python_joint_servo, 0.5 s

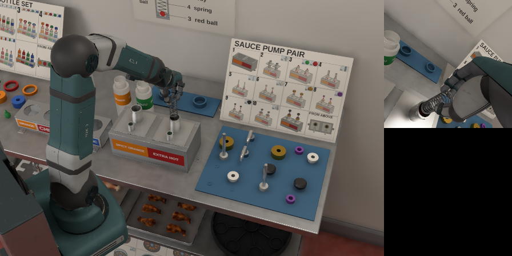R joints -24 11 125 7 0, 500 212 238, 0 0 -100, 91 41 0, 20, tips 15 30 124, 21 64 125, 4 64 125. Torso joints 673. Base. Camera -166 -826 1350, 41 57 -71, 80 -61 -3
arm.servo_j([-0.418, 0.195, 2.185, 0.114, -0.003])
arm.gripper.move(0.020)
arm.move_thumb(0.015, 0.030, 0.124)
arm.move_index(0.021, 0.064, 0.125)
arm.move_middle(0.004, 0.064, 0.125)
torso.move(0.673)
base.move(0.000, 0.000, 0.000)

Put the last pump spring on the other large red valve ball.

arm.servo_j([-0.415, 0.237, 2.197, 0.060, -0.005])
arm.gripper.move(0.004)
arm.move_thumb(0.016, 0.038, 0.122)
arm.move_index(0.021, 0.059, 0.124)
arm.move_middle(0.005, 0.061, 0.124)
